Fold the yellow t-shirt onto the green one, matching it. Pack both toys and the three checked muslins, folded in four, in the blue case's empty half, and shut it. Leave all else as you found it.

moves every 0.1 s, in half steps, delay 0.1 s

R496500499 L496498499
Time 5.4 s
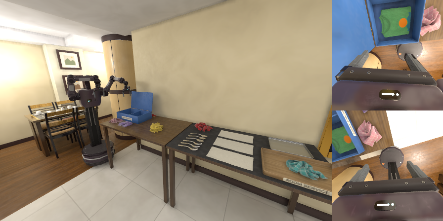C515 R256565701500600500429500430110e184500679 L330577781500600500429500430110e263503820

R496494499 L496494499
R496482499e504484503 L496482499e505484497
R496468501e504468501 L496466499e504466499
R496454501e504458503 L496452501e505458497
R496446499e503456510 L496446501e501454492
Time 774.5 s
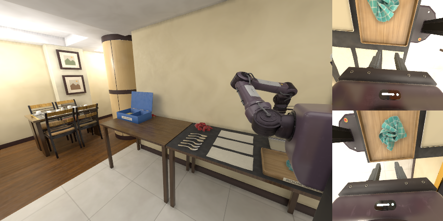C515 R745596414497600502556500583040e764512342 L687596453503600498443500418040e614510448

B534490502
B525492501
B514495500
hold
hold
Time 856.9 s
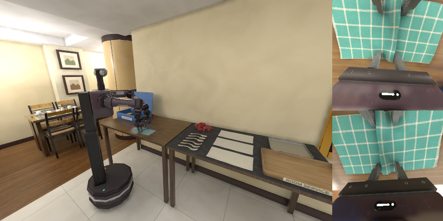C515 R415663604507599510583500445039e429559534 L430663626493599490417500555038e377552662

R498502500500500500496 L496500499500500500497
hold
hold
R498502500500500500495 L498500500500500500495
hold
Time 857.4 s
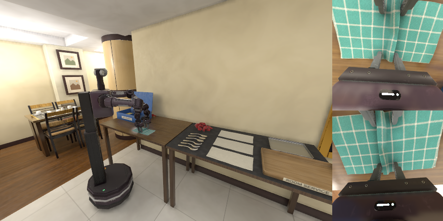C515 R415663604507599510583500445030e429559534 L430663626493599490417500555030e377552662

hold
hold
R498502500500500500496 L498500502500500500496
hold
R496502497500500500496 L498500502500500500496
hold
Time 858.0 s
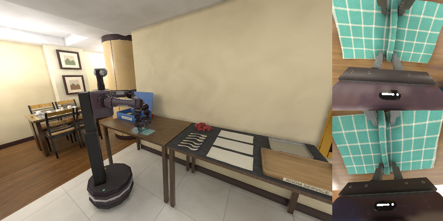C515 R415663604507599510583500445023e429559534 L430663626493599490417500555022e377552662

R498502500
R498502500498500500495 L496500499500500498496
hold
hold
L498500500
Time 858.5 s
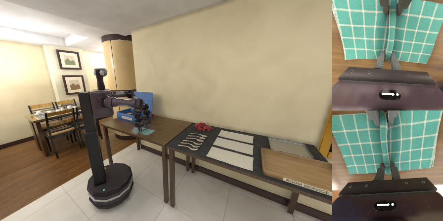C515 R415663604507599510583500445018e429559535 L430663626494599490417500555018e377552662

R498502498500500500496 L498500500500500502495
hold
hold
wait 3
R498502498500500500493 L498500500500500498493
R498502498500500500493 L498500500500500498493
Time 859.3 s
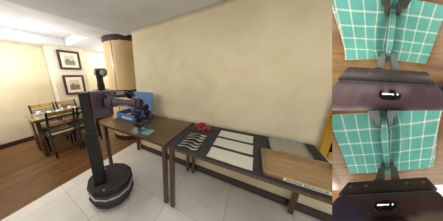C515 R414663604507599510583500445015e429559534 L430663626493599490417500555013e377552662

R498502498500500500493 L498500500500500500493
hold
hold
R500502498498500500494
R500504498498500500494
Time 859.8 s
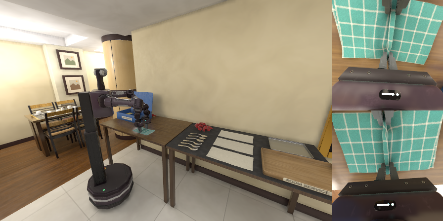C515 R414663604507599510584500445011e429559534 L430663626493599490417500555004e377552662

R498504500500500500494
hold
hold
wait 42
R498488498 L498484502
R498472498 L498470502
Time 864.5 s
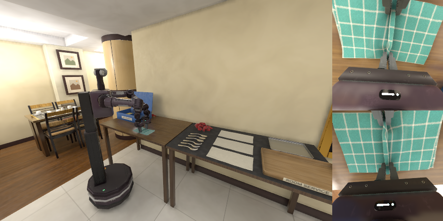C515 R414662604507599510584500445010e429559534 L430662626493599490417500555004e377552662

R498464500e503476496 L498462500
R496462499 L496462499
R496462499 L496462501
R498466500 L498466502
R500480500 L498480502
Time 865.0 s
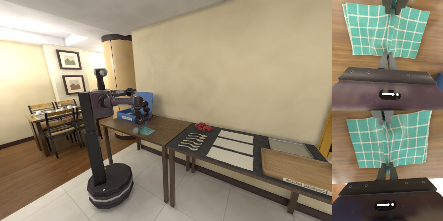C515 R414652604507599510584500445010e429553532 L430652626494599490417500555004e376545665

hold
hold
hold
R496498499
R496488499 L496488499
R498466502 L496466499
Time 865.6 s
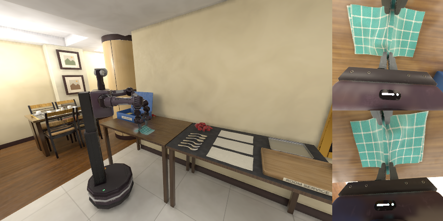C515 R415651604506599510584500445010e429552532 L430651626493599490417500555004e376544665

R498446502 L498446502
R496440499 L498440502
R498440500e496466497 L496440499
R498442500e496464497 L496440499e492464499
R498440500e496462497 L498440502e492462497
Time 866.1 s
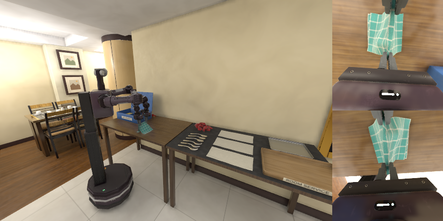C515 R415636604507599510584500445010e429544530 L429636626494599490417500555004e373535667

R498440500e492448499 L498440502e492466497
R496452499e492458499 L496452499
R496474499e496484499 L498474500
Re497494504
hold
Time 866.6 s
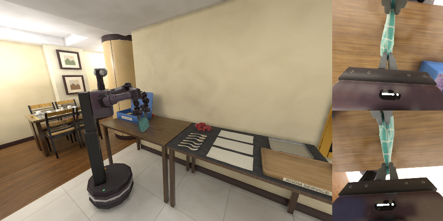C515 R414625604507599510583500445010e427535529 L430625626494599490417500555004e371529667

L498498502
hold
L496498499
hold
hold
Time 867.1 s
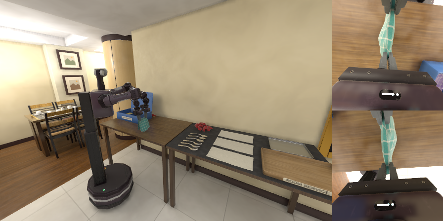C515 R414625604507599510583500445010e427535529 L430625626493599490417500555004e371529667

hold
R498498502
hold
hold
hold
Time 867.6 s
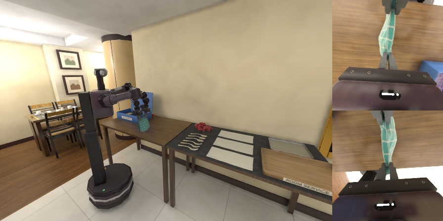C515 R414625604506599510584500445010e427535529 L430625626493599490417500555004e371529667

hold
hold
hold
hold
hold
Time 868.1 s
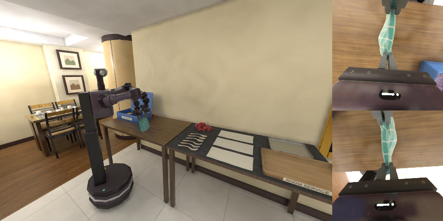C515 R414625604506599510584500445010e427535529 L430625626493599490417500555004e371529667

hold
hold
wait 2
R491496507500492500500 L482494512498490500500
R484492514500482500500 L467492522498480500500
R481490520500478498500 L462492527500478500500
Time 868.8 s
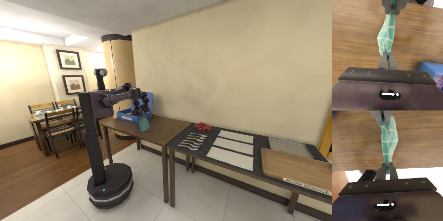C515 R413624605506599511587500451010e427534530 L427624629494599489413500549004e368529672

R481492518498478498500 L462492529500478500500
R482492516498478500500 L464490527500478500500
R484492516500478500500 L464490525500478500500
R484490516502478500500 L463492523500480500500
R483490518500478500500 L463492521500480500500
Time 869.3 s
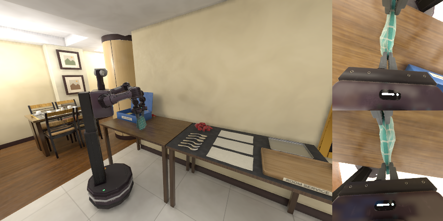C515 R409622610504599512596500471010e427533535 L417622636497599488404501530004e360529684

R483492518500478500500 L463492521500478502500
R483492518500480500500 L463492523500478502500
R483492518500480500500 L463492523500478500500e468496526
R483492518500478500500 L465490521500478500500
R483490518500478500500 L465490521500478500500
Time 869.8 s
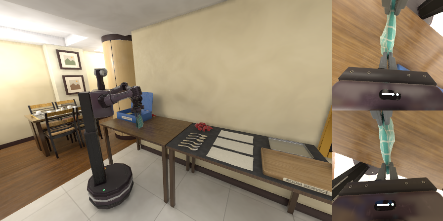C515 R405620616501599512600500491010e426531540 L407620643499599487400501508004e350528693

R483490520500478500500 L463492519500478500500
R485492520500478500500 L463492519500478500500
R483492520500478500500 L463492519500480502500
R483492520502478500500 L463492519500480502500
R485492520502478500500 L463490517502478500500
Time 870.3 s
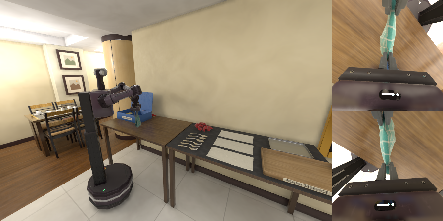C515 R401618622498599512599500513010e425530546 L397618649502599487401500488004e339530700

R485492520500480500500 L465490517502478500500
R483492522500478500500e490488527 L464492515500478500500
R485490522500478500500 L464492515500478500500
R485490522500478500500 L464492515500478500500
R483492522500478500500 L466492516500478500500
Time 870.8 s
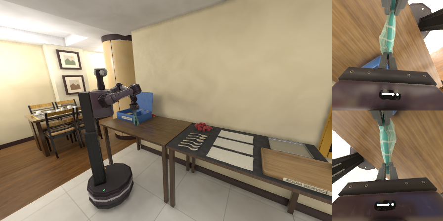C515 R397616629496599511594500534010e423527553 L388616654505599488406500466004e327531706

R485494520502480500500 L468490514502480502500e466498510
R490498511510488503500 L481488507509488505500e501474492
R496502501517498506500 L494486497517496508500e535454477
R501506494521502509500 L501484492521500511500e549444466
R501506494523500511500 L501484494521500511500e548444460
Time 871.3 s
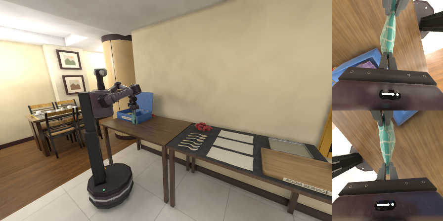C515 R395616632491597521591500542010e425530549 L383613656500600499410500457004e329523702

R498504498521500511500 L501484496521500509500e546448456
R496504501521500509500 L498484498521500509500e545448450
R495506503521500509500 L496486497521500511500e546450444
R498508502521500511500 L499488496521500511500e547454440
R498510500521500511500 L501490494521500509500e543456435
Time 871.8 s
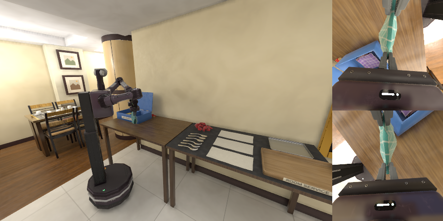C515 R394618633481590540590500543010e428538535 L383609656491598519410500457004e341509687

R498510500521500509500 L501490494521500509500e540460431
R498508502521500509500 L501488494519500511500e536464428
R495508503521500509500 L501488494519500511500e535468424
R495508505521500511500 L501488494521500509500e535474418
R495508505523500511500 L499490494523500509500e536480416
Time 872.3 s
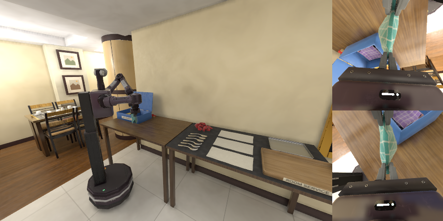C515 R394621634473578557590500543010e429548523 L384606654482591538410500457004e350499667

R495508505523500511500 L501490492523500511500e537492418
R495508505523500511500 L501490492523500511500e534496416
R495508505525500511500 L501490494523500511500e528498411
R493508505523500511500 L501490494521500509500e525506421
R495504503513502506500 L499492496513500506500
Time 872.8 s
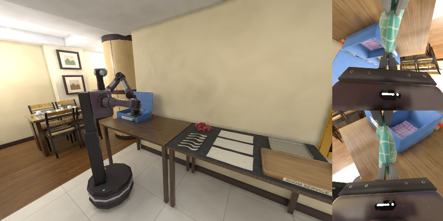C515 R393623635466560572590500543010e426558514 L385604652473578557410500457004e358497644

hold
hold
hold
hold
hold
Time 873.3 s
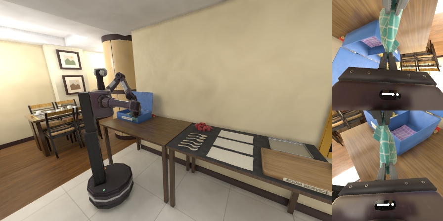C515 R393624636466559573591500542010e426559513 L385604652473577558410500457004e358498642

L498498498
R498500498
hold
L498500502
R498498502
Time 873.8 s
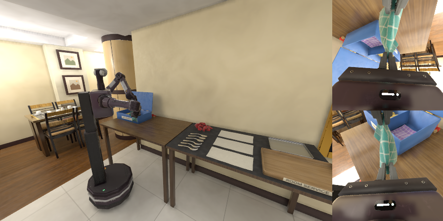C515 R393624635466559573591500542010e426559513 L385604652473577558410500457004e358498642

hold
hold
hold
hold
hold
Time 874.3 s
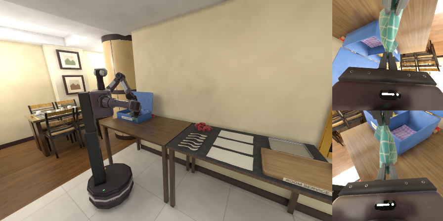C515 R393624635466559573591500542010e426559513 L385604652473577558410500457004e358498642

hold
hold
hold
R498500500500498500540
R498500500500498500540
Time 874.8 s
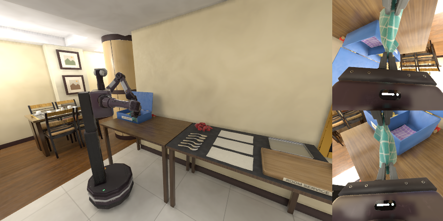C515 R393624635465559573590500543010e426559513 L385604652473577558410500457004e358498642

R498500502500500500540
R496498501500502500540
R496498501500500500540
R498500500500500500538
R498500500
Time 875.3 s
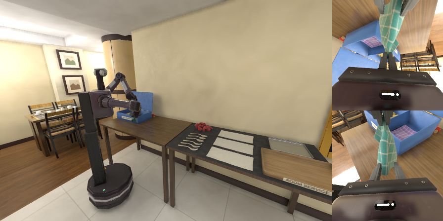C515 R393624635465559573590500543050e426559513 L385604652473577558410500457004e358498642

hold
hold
hold
hold
hold
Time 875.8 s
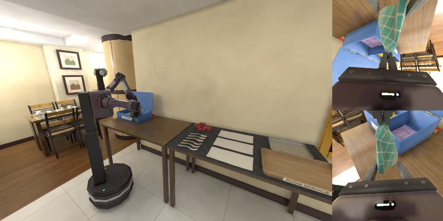C515 R393624635465559573591500542060e426559513 L385604652473577558410500457004e358498642

R497498504
hold
hold
hold
hold
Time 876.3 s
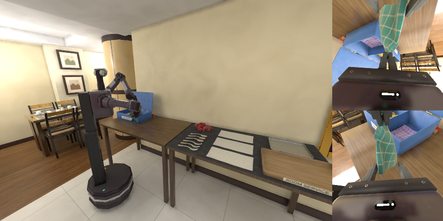C515 R393624635465559573591500542060e426559513 L385604652473577558410500457004e358498642

hold
hold
hold
hold
hold
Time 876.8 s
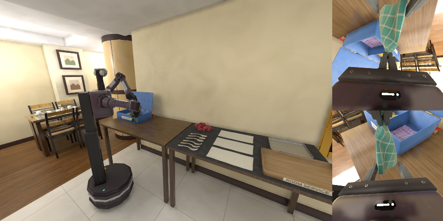C515 R393624635465559573591500542060e426559513 L385604652473577558410500457004e358498642

hold
hold
R494504497509500505500
R491508493521500509500
R491510489527500512500
R493508489527500512500
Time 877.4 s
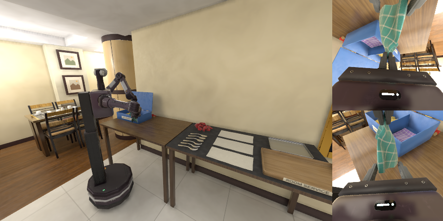C515 R392625634463549579590500543060e423565508 L385604652473577558410500457004e358498642

R493508489527500512500
R493508491526500514500e486530484
R495510495526500514500
R494510499525500511500
R494510499525500511500
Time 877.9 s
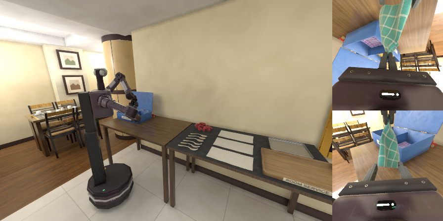C515 R391628632458523588590500543060e419574504 L385604652473577558410500457004e358498642

R494510499527500512500
R494510499527500512500
R496510497525500511500
R496506497515500508500
hold
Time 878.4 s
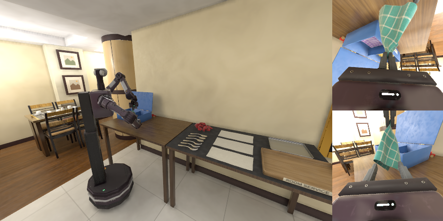C515 R391631631457497590590500543060e416585506 L385604652473577558410500457004e358498642

hold
R498500502
hold
hold
hold
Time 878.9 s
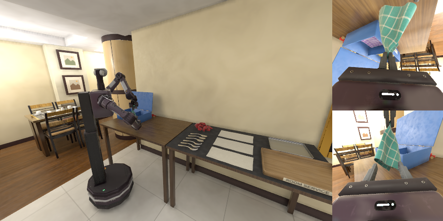C515 R391631631457496590590500543060e416585506 L385604652473577558410500457004e358498642

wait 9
R490496501500500500505
R484492500500500500510
R480492499
R480494501
R483496510
R485496518
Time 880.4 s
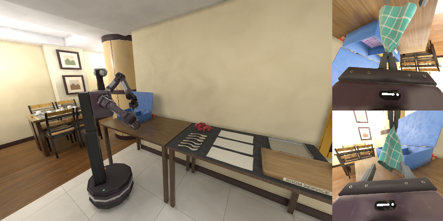C515 R387629632457496590590500543070e415585506 L385604652473577558410500457004e358498642

R485496522e507504521
R485498522
R487496522
R487496520
R490498511
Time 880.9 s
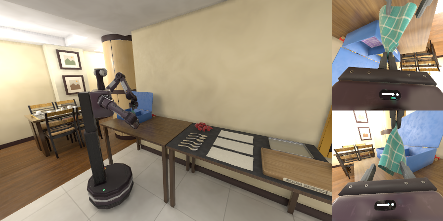C515 R384629638457496590590500543070e417587511 L385604652473577558410500457004e358498642

hold
hold
hold
hold
R498488502508500503500 L498492502
R495474503517500508497 L498486502
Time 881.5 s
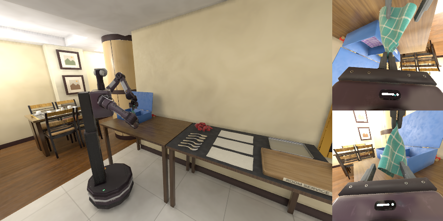C515 R383628638457494590590500543070e416588511 L386603652473577558410500457004e358498642

R494470503521500509500 L496484499
R496470501521502509500 L496484499
R498470502521502509500 L496484501e491490491
R496474501519500509496 L498486502e490490485
R496484499511500506500 L498492500
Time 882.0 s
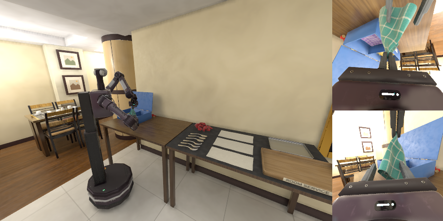C515 R382620639459473587590499543066e413594512 L385599652473577558410500457004e355495640

R498494500504500503500 L498496500
hold
hold
hold
hold
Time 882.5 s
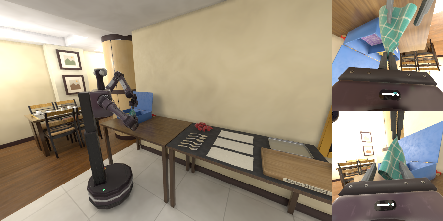C515 R383619639459471587591500543066e412595512 L386599652473577558410500457004e355494640

hold
hold
L496500501
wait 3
R498498502500500500492
hold
hold
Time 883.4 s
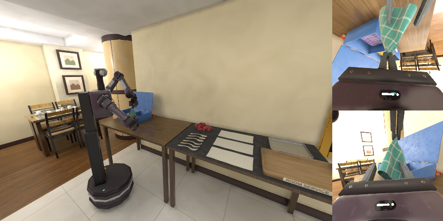C515 R382619639459471587590500543066e412595513 L385599652473577558410500457004e355495640

R496500499
hold
hold
R498498500500500500492
hold
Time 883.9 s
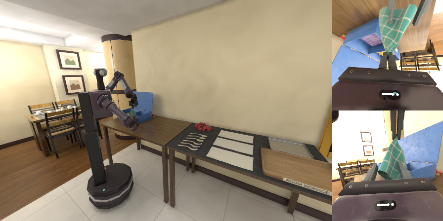C515 R382619639459471587590500543050e412595512 L385599652473577558410500457004e355495640

hold
R498500502
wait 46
R496498499500500500490
hold
hold
R498500502
hold
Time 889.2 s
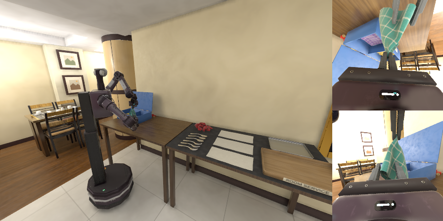C515 R382619639459471587591500543040e412595512 L385599652473577558410500457004e355495640

hold
R498498500500500498490
R498498500500500498490
R498500500500500500503
hold
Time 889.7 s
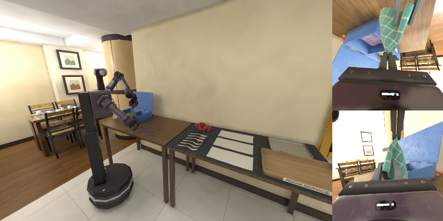C515 R382619639459471586591500543030e412595512 L385599652473577558410500457004e355495640

hold
R496498501498500500492
R496498501498500500490
R498500502500500500490
R498500500
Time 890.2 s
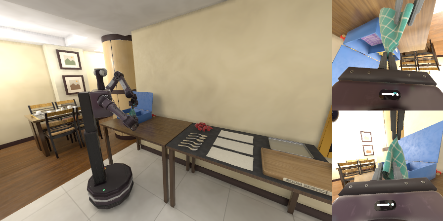C515 R382619639459471587591500543022e412595512 L385599652473577558410500457004e355495640

hold
hold
R498498502500500500490
R498498502500500500490
R498500502500500498490
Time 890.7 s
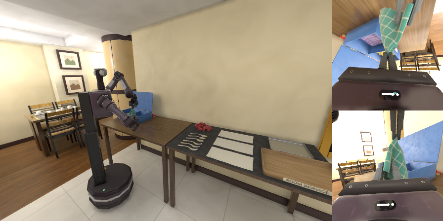C515 R382619639459471587590500543016e412595512 L385599652473577558410500457004e355495640

hold
R498500500500500500503
hold
hold
hold
